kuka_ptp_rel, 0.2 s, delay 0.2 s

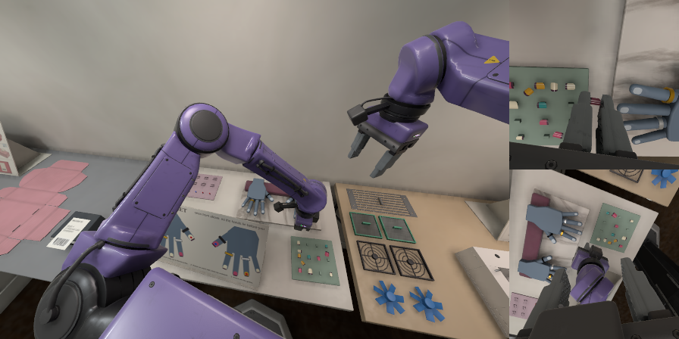R joints 138 23 63 83 96 112 -122, 498 -96 423, 0 0 -100, -71 -71 0, 60. L joints 116 3 47 97 -51 -57 10, 451 -6 101, 6 0 -100, 99 15 6, 12. Torso joints 810. Base. Camera 123 32 706, 63 27 -73, 40 -92 0

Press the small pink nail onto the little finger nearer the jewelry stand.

L: PTP_REL {A1 2.54, A2 7.66, A3 -4.20, A4 4.70, A5 -4.51, A6 1.84, A7 -6.28}
L: GRIP(9.2)
